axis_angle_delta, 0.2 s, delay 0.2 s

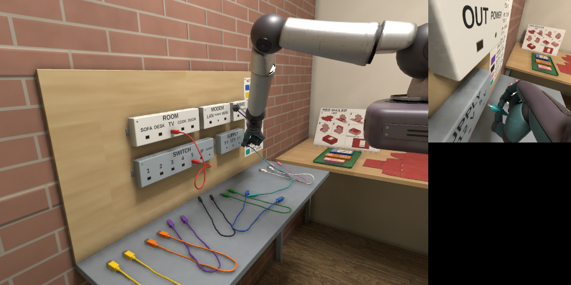R 664 -238 979, 48 0 -88, 0 -100 0, 1, tips 18 34 107, 19 55 109, 6 45 62, -10 44 56, -22 42 50. Base. Camera 79 723 1278, 61 -76 -24, -79 -62 -4

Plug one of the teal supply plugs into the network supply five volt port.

position: 1.0 0.0 0.0; rotation: 0.37 -0.93 0.06 0.2; gripper: 0.0; thumb: 0.1 1.2 -0.6; index: 0.2 -1.4 -1.0; middle: 0.0 0.0 0.0; ring: 0.0 0.0 -0.1; little: 0.0 0.0 0.0
base: 0.0 0.0 0.0
